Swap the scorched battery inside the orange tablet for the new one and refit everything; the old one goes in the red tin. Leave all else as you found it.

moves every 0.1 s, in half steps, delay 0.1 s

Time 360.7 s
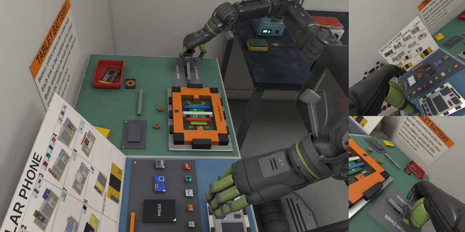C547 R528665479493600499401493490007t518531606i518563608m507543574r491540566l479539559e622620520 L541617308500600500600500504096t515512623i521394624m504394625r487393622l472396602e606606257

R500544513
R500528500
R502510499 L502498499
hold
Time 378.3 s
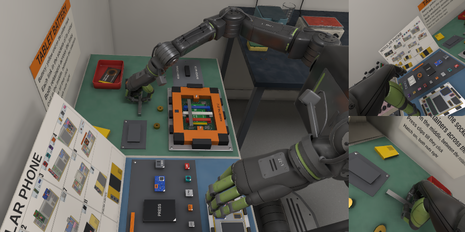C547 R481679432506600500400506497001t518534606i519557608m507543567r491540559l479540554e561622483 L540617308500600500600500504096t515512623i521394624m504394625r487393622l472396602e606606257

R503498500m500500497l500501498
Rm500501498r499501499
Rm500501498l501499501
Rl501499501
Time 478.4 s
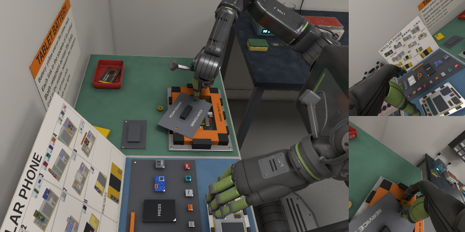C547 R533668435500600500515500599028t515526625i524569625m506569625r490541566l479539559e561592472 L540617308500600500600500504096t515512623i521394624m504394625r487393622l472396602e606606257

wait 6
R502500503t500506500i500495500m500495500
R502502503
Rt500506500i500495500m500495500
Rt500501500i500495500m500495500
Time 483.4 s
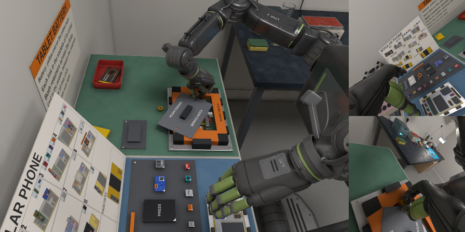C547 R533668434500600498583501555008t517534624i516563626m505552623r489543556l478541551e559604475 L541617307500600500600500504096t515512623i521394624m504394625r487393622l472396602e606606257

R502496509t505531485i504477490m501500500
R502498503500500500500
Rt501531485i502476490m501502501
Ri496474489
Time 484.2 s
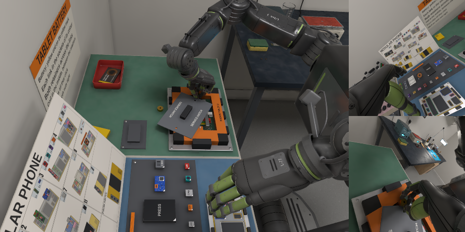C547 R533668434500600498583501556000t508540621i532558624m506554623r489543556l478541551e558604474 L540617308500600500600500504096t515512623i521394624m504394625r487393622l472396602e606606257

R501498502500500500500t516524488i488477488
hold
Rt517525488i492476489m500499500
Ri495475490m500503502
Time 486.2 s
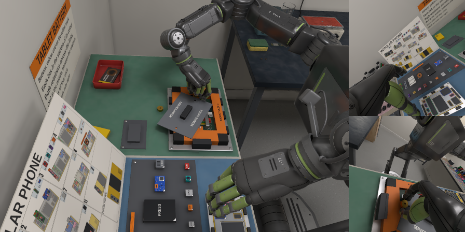C547 R533668435500600500578500438026t515526624i523567626m506568625r490541564l478540558e569606491 L540617308500600500600500504096t515512623i521394624m504394625r487393622l472396602e606606257

R501498502498606501500l501499502e567498567
R501498502500608500500r500500502
R501496502500606500500e574494556
R503496500498596501500
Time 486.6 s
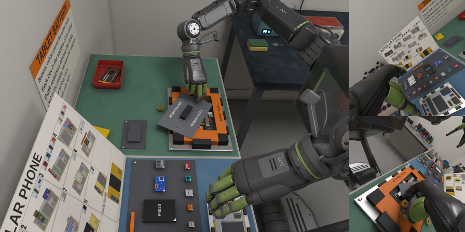C547 R532668436501600501508501400026t515526624i523567626m506567625r490541566l479539559e584605505 L540617308500600500600500504096t515512623i521394624m504394625r487393622l472396602e606606257

R502498499498586501500e554486531
R502500499500578500500
R502498499500572500500
R503498500500566500500
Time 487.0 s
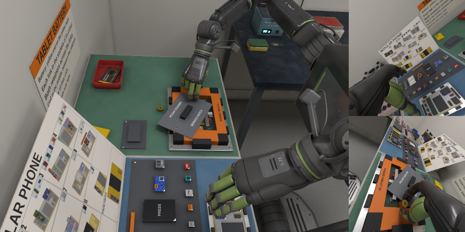C547 R532668436500600500450500414026t515526624i523567626m506567625r490541566l479539560e594602510 L540617308500600500600500504096t515512623i521394624m504394625r487393622l472396602e606606257

R503498500499562498500e514492505
R502498499499566498500e505514506
R500498500500568500500e495524504
R500498503501570502500e486524498
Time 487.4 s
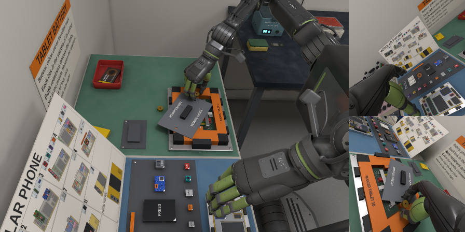C547 R533668436501600500415501447026t515526624i523567626m506567625r490541566l479539560e595603511 L541617308500600500600500504096t515512623i521394624m504394625r487393622l472396602e606606257

R500496503500578500500e469528489
R500496500500590500500e446520476
R500498500500598500500
R500500500502604499500
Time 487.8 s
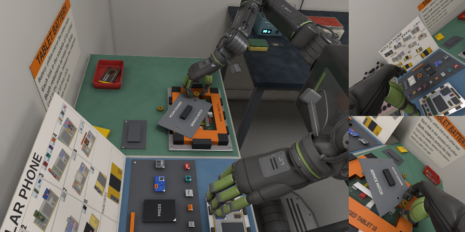C547 R533668436500600499401500510026t515526624i523567626m506567625r490541566l479539560e584607505 L541617308500600500600500504096t515512623i521394624m504394625r487393622l472396602e606606257

R502500499502606499500e411466417
R502498499502608499500
R501498502502608499500e433474413
R504500502500606497500e449456411
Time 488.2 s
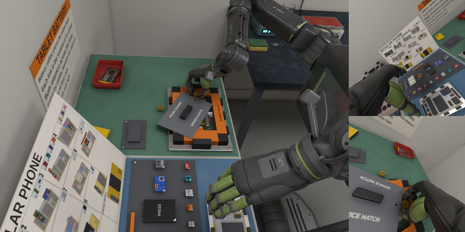C547 R532668436500600499439501579026t515526624i523567626m506567625r490541566l479539560e567601488 L540617308500600500600500504096t515512623i521394624m504394625r487393622l472396602e606606257

R504498502502608499500e463442413
R503496500502608499500e472458425
R503496500502588499500e483472445
R501496502500544500500
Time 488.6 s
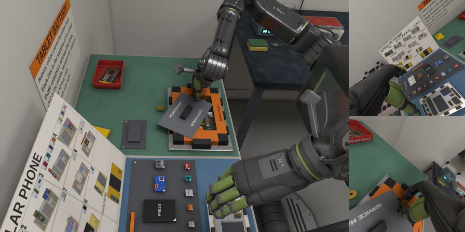C547 R533668436500600500510500600026t515526624i523567626m506567625r490541566l479539560e561592472 L540617307500600500600500504096t515512623i521394624m504394625r487393622l472396602e606606257

hold
R502500503499500498500
hold
R501498502500500500500
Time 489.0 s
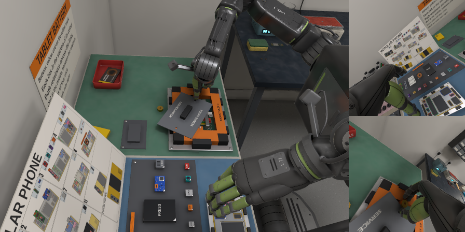C547 R533668436500600500515500599026t515526624i523567626m506567625r490541566l479539560e561592472 L541617308500600500600500504096t515512623i521394624m504394625r487393622l472396602e606606257

Rt500504500i500494500m500495500
hold
R503500500t500504500i500494500m500495500
R503500500500498500500t500504500i500493499m500495500
Ri500499499m500495500
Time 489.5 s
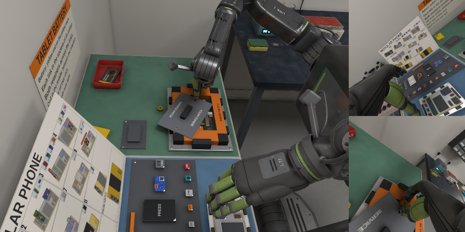C547 R533668436500600500515500599017t516530624i524562626m506562625r490541566l479539560e561592472 L540617308500600500600500504096t515512623i521394624m504394625r487393622l472396602e606606257

Rt499499500i500499499m500495500
R501498502498490501500t500506498i499494498m500498498r500500499
R501498502498472501500t501512496i499490498m500496497r500500497l501500498
R501498502500444500500t501517495i498489497m500494496l501500497e513488517
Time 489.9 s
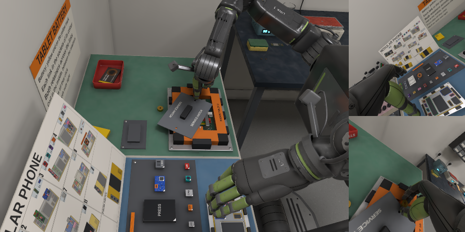C547 R533668436500600499508501600014t515531624i524561625m506559625r490541566l479539560e562591473 L540617308500600500600500504096t515512623i521394624m504394625r487393622l472396602e606606257

R501498502500414500500t501514496i498492498m500494498r500500497
R501498502498394501500t501513496r500500497l501500497e537488555
R500498503498386501500t501514496i498491497
R500498500498384501500t501516495i498490497m499493497r500500497l500500498
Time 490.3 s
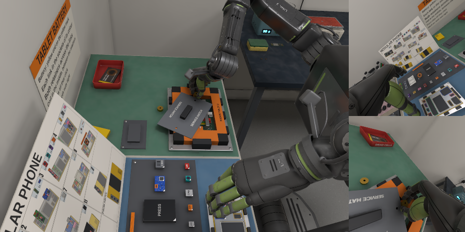C547 R533668436500600499444501583013t515532624i524560626m506559625r490540562l479539556e569589484 L541617308500600500600500504096t515512623i521394624m504394625r487393622l472396602e606606257

R500498500498384501500t502518494i498489496m499492496l500500498e572538599
R500498500500390503500t502519494r500501497l500500498
R500498500500396503500l500501498
R502498499501404502500r500501497
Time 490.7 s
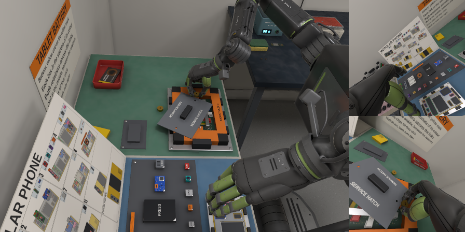C547 R532668436501600499401501512012t515532624i524559626m505559625r490541559l479539553e586598504 L540617308500600500600500504096t515512623i521394624m504394625r487393622l472396602e606606257

R502498499500416503500
R500498500498424501500r500501498l500501499e541510524
R502498499500428500500
R502498499500432500500e510522510
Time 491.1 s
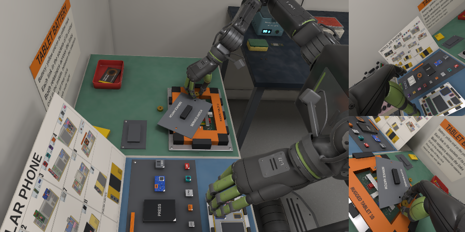C547 R533668436501600500413500452012t515532624i524560626m505559625r490542557l478540552e595601510 L541617308500600500600500504096t515512623i521394624m504394625r487393622l472396602e606606257

R499496498498434501500t501515495i498491497m501495498r500501499l500501499e503538510
R500496500500432503500t501513495i499492497e494542505
R502498499500430503500t501516495i498491497e484542499
R502498499500422500500m500494497e471544492
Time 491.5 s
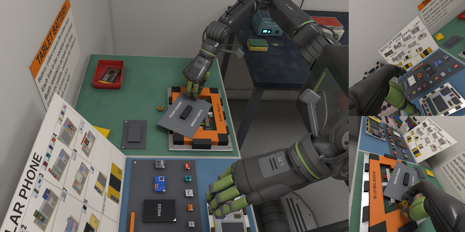C547 R532668436500600500447500415013t516532624i524560626m506559625r490543556l478541551e594610511 L541617308500600500600500504096t515512623i521394624m504394625r487393622l472396602e606606257

R502498499500414500500t501514496i498492498m500495498e454542480
R502498499500402500500t501516495i498490497m499494497
R503498500501392502500t501514496i498491497m500495498
R504498499500386503500t501513496
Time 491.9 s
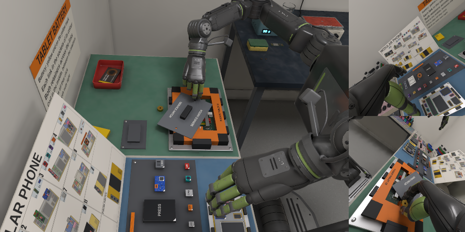C547 R532668436501600500513500401012t516532624i524560626m506559625r490543556l478542551e581616504 L540617308500600500600500504096t515512623i521394624m504394625r487393622l472396602e606606257

R504498499498386501500t501515495i498490496m500494497e423500433
R504498499500384500500t500513496i499492497m500495498e428486427
R504498499501382502500t501515495i499491497m500494497
R503496500501384502500t501518494i498491497m500494497e448488429
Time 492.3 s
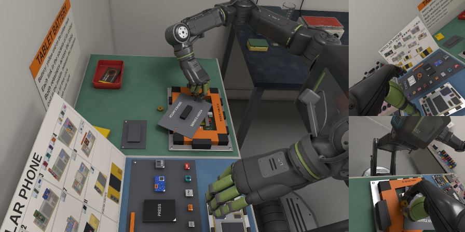C547 R532668435500600499584499446013t516531624i524559625m506559625r490543556l478542551e566616489 L540617308500600500600500504096t515512623i521394624m504394625r487393622l472396602e606606257

R503496500501384502500t501520493i498490497m500493497e456462430
R504494502502384503500e469430433
R504494502502386503500i498489496e482428443
R502492503501416502500e491450462
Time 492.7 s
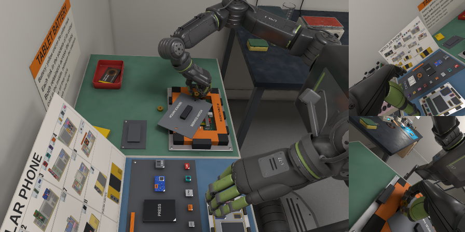C547 R533668435500600499595500530012t516532624i525560626m507559625r490543556l478542551e559605476 L540617308500600500600500504096t515512623i521394624m504394625r487393622l472396602e606606257

R502492503500462500500
R502494503501490502500
hold
Rt501518494
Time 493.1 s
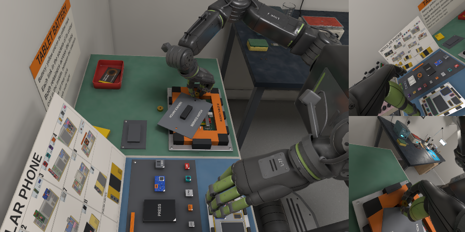C547 R533668435500600500583500556012t516532624i525559626m507559625r490543556l478542551e559602474 L540617308500600500600500504096t515512623i521394624m504394625r487393622l472396602e606606257

R501496502500502500500t501509497i499495498m500496498
R502498503t500499500i500501500m500501500
R502498503500512500500t500498500i500502500m500502500
R501498502500526500500t500496500i500504500m500504500
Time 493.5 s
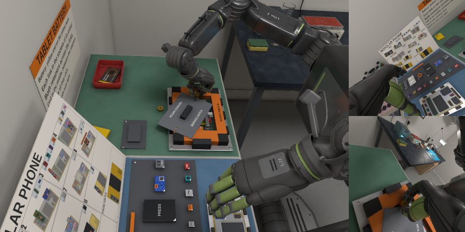C547 R533668435500600500584500554015t516530624i525561626m507560625r490543556l478542551e559602474 L541617308500600500600500504096t515512623i521394624m504394625r487393622l472396602e606606257

R501500502500552500500t500495500i500507500m500507500r500498502l500499502e504508512
R501500502500584500500i499506500r500499503l500499503
R501500502500602500500t500499500i499503500r500498507l501498506e522506541
R501498502500606500500m500501500l501500504
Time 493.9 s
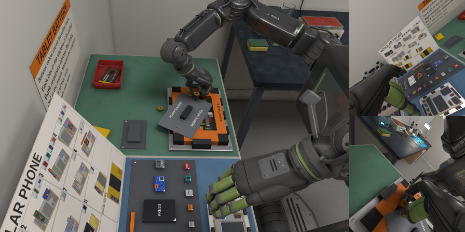C547 R533668435500600500600500508027t515525624i524567626m507567625r490541558l478540553e561604480 L540617308500600500600500504096t515512623i521394624m504394625r487393622l472396602e606606257

R501498502500606500500r500499503l501500502e539504561
R501498502498606501500r500500502l500500502
R501498502498608501500r500500502e560498570
R501498502500606500500
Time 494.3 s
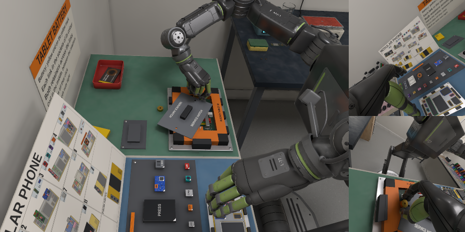C547 R532668435500600500574500433026t516526624i524567626m507567625r490540563l478540557e572604494 L540617308500600500600500504096t515512623i521394624m504394625r487393622l472396602e606606257

R501498502500606500500r500500502l500500502
R501498502500606500500r500500502
R503498500498600501500
R503498500498588501500l501499501
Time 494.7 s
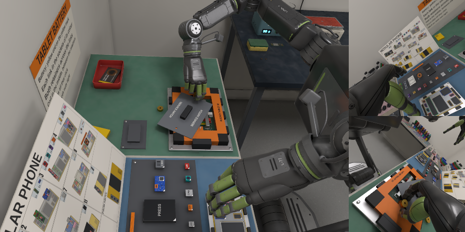C547 R532668436500600501503501400026t516526624i524567626m507567625r490540566l478540559e587605506 L540617308500600500600500504096t515512623i521394624m504394625r487393622l472396602e606606257

R503498500500580500500
R502498499500574500500
R502496499499568498500
R503498500499564498500e514494505
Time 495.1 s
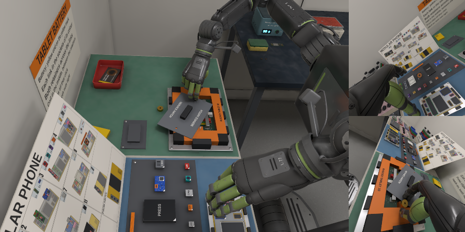C547 R532668436500600500447500415026t516526624i524567626m507567625r490540566l479539560e595602510 L540617308500600500600500504096t515512623i521394624m504394625r487393622l472396602e606606257

R503498500500564500500e508510507
R501498502500566500500e498522504
R498498501500570500500e486524498
R498498501500576500500e470528490
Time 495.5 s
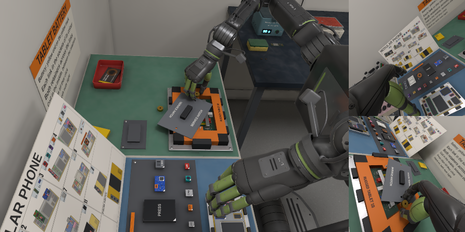C547 R533668436501600500413500450026t516526624i524567626m507567625r490540566l479539560e594605511 L541617308500600500600500504096t515512623i521394624m504394625r487393622l472396602e606606257

R500498500500586500500e450522478
R500498500500596500500
R500498500502604499500
R502498499502606499500e411472425
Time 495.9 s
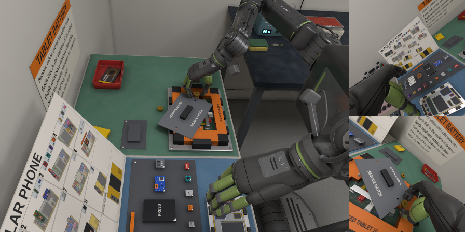C547 R532668436500600499401500516026t516526624i524567626m507567625r490540566l479539560e581607502 L541617308500600500600500504096t515512623i521394624m504394625r487393622l472396602e606606257

R503500500502608499500e417468412
R503498500502608499500e430470413
R503498500503608498500e443456410
R504498502502608496500e459444411
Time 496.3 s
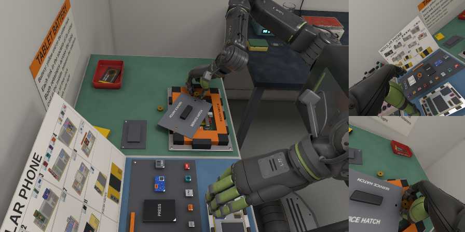C547 R532668435500600499444501583026t516526624i524567626m507567625r490540566l479539560e565599484 L540617308500600500600500504096t515512623i521394624m504394625r487393622l472396602e606606257

R504498502502608499500e473448422
R503498500500594500500e482472448
R501496502500552500500
R501498504500516500500
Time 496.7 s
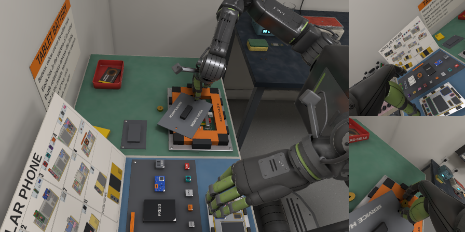C547 R533668435500600500512500599026t516526624i524567626m507567625r490540566l479539560e561593472 L540617307500600500600500504096t515512623i521394624m504394625r487393622l472396602e606606257

hold
R501498502
hold
hold
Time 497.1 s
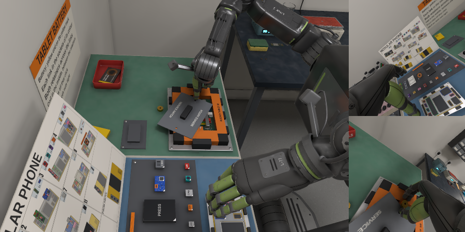C547 R533668436500600500515500599026t516526624i524567626m507567625r490540566l479539560e561593472 L541617308500600500600500504096t515512623i521394624m504394625r487393622l472396602e606606257

hold
R501498502
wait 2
Rt499504500i500494500m500495500
hold
R503498500500498500500t500504500i500494500m500495500
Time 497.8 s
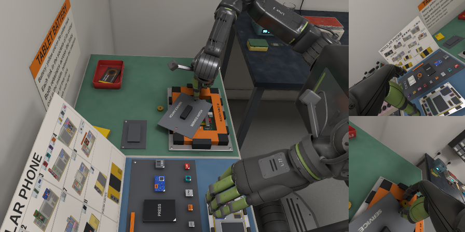C547 R533668435500600500515500599022t515528624i524564626m507565625r490540566l479539560e561593472 L540617308500600500600500504096t515512623i521394624m504394625r487393622l472396602e606606257

Rt500504500i500493500m500495500
R501498502t500504500i500498500m500499500
R501498502500496500500t500502500i499497499m499498499
R501498502500480500500t501510497i498494497m499495497r500500498l500501498
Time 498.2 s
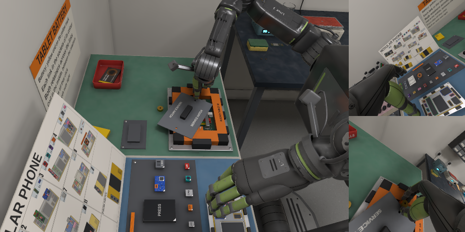C547 R533668436500600500514500599016t515531625i525560626m507562626r490540566l479539560e561593472 L540617308500600500600500504096t515512623i521394624m504394625r487393622l472396602e606606257

R501500502498458501500t502517494i498490496m499491496r500500497l500500497
R501498502498426501500t502519493i498489496m500490496l501500497e521486527
R501498502498398501500m500490496r500500497l501500497
R501498502500388500500r500500497
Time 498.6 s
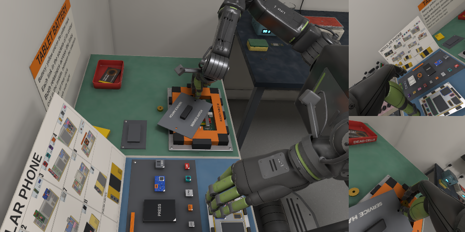C547 R533668435500600499471500596013t515532624i524559625m506561625r490540563l479539557e565591479 L540617308500600500600500504096t515512623i521394624m504394625r487393622l472396602e606606257

R500498503500386500500l500500498e556500578
R500498503498384501500t501518494r500500497l500500498
R501496502498386501500e582526596
R501496502500394503500t501519493r500500497l500501498
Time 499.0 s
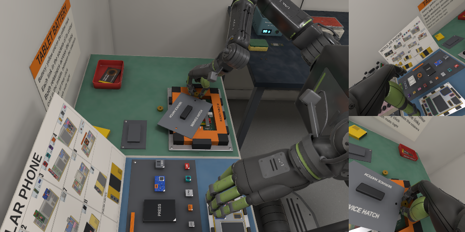C547 R532668436501600499408501539013t515532624i524559625m506560625r491540560l479539554e580594498 L540617308500600500600500504096t515512623i521394624m504394625r487393622l472396602e606606257

R500498500500400503500e575534568
R500496500500412503500
R500496500498426501500m500492497r499501499l500501499
R500498500500432500500
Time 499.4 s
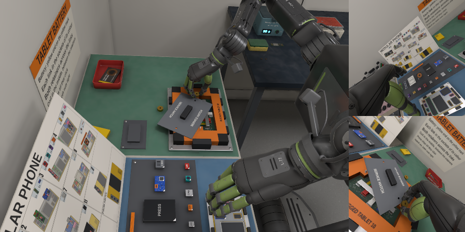C547 R533668436500600500405500470013t515532624i524559625m506560625r491540558l479540553e593600509 L541617308500600500600500504096t515512623i521394624m504394625r487393622l472396602e606606257

R500498500500434500500
R499496498498434501500r500501499l500501499e509530511
R499496498500434503500e500544510
R500496500501434502500e491542505
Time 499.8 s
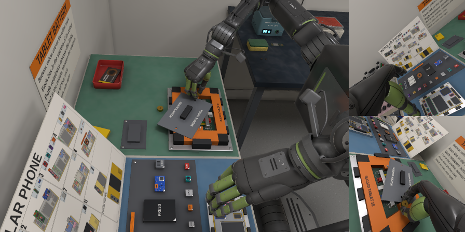C547 R532668435500600499431500428013t515532624i524559625m506560625r490541557l478542551e595606511 L541617308500600500600500504096t515512623i521394624m504394625r487393622l472396602e606606257

R500498500500428500500r500502499e476542496
R500498500500416500500e462548487
R500498500500408500500e449546476
R502498499500398500500
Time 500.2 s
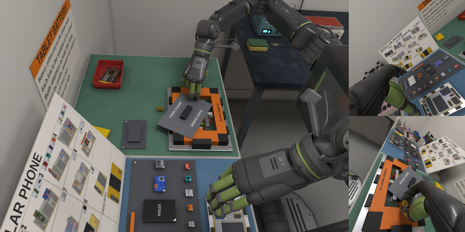C547 R532668435500600500482500402013t516532624i524559625m507560625r490543556l478542551e588616509 L541617308500600500600500504096t515512623i521394624m504394625r487393622l472396602e606606257

R502498499501390502500
R502498499501384502500e420502436
R503498498500382500500
R504496499502382499500e427488422
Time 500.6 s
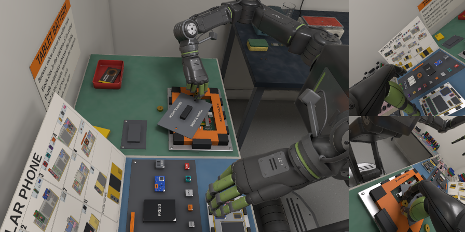C547 R532668435499600499560500420013t516532624i524559625m507560625r490543556l478542551e572618496 L540617308500600500600500504096t515512623i521394624m504394625r487393622l472396602e606606257

R504496499503384500500t499519494
R504496499503382500500e447472425
R504496499503382500500e458442426
R504494499502384503500e471428434
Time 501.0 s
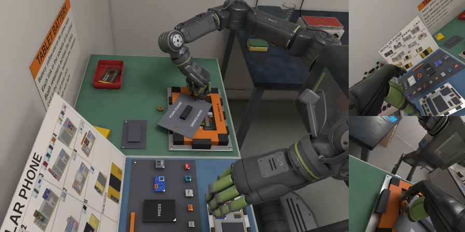C547 R532668435500600498600500495013t515532624i524559625m507560625r490543556l478542551e561610481 L540617308500600500600500504096t515512623i521394624m504394625r487393622l472396602e606606257

R504492499501390502500e482442448
R503492500503430500500e491468469
hold
R503494500503494500500
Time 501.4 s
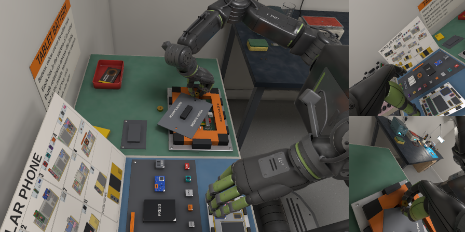C547 R533667435500600498584501554013t515532624i524559626m507560625r490543556l478542551e559603475 L540617308500600500600500504096t515512623i521394624m504394625r487393622l472396602e606606257

R503494500503498500500
Rt500514495i498492497m499493497
R503496500t500505499i499497499m500498499
R503498500501502502500t500499500i500501500m500501500
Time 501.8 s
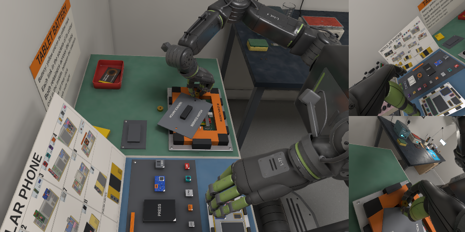C547 R533667435500600499584500555013t515532624i524560625m506560625r490543556l478542551e559603474 L540617308500600500600500504096t515512623i521394624m504394625r487393622l472396602e606606257

R503498500501516502500t500497500i500503500m501503500
R503498500502536499500t500495500i500505500m500505500
R503500500502566499500t500495500i500507500m500506500r500498504l501498502e507506515
R501500502500592500500t500497500m500504500r500499504l500499503
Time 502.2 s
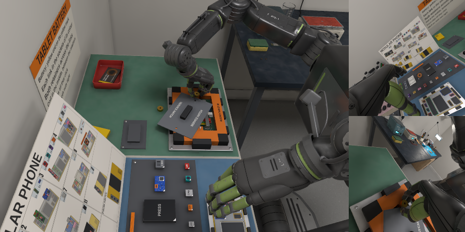C547 R533667435500600500593500537021t515528624i524564626m507565626r490543556l478542551e559604476 L541617308500600500600500504096t515512623i521394624m504394625r487393622l472396602e606606257

R500498503500604500500i500502500m500501500r500498507l501498506e526506546
R501498502500606500500t500501500r500500504l500499505
R501498502500606500500r500500504l500499502e541506562
R502498503500608500500r500500502l500500502
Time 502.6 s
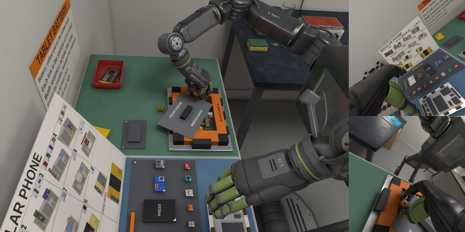C547 R533668435500600500592500460026t515526624i524567626m507567626r490541563l479539557e566605488 L540617308500600500600500504096t515512623i521394624m504394625r487393622l472396602e606606257

R502498503500608500500r500500502e562500571
R501498502498606501500
R501498502498606501500r500499501l500500501e573494562
R501498502500604500500r500499501
